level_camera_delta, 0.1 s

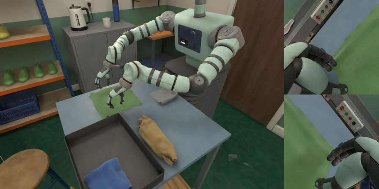R -233 529 790, -1 100 0, -81 -1 -59, 37, tips 13 14 104, 18 64 105, 3 64 105. L -135 527 617, -1 100 0, 88 1 47, 37, tips 13 -14 104, 18 -64 105, 3 -64 106. Base. Camera 576, -1 60 80, 100 1 0

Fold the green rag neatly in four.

R516500512500501499499t500500500i500500500m500500500 L517500511500500499499i500500500m500500500 B500500500
